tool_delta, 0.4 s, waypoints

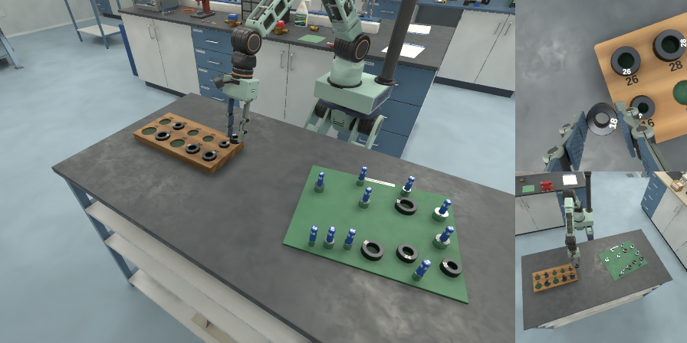R -76 508 783, -15 97 -20, -80 0 60, 39. Base. Camera 617, 0 65 76, 100 1 0

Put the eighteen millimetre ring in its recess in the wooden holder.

R500601508499501500490
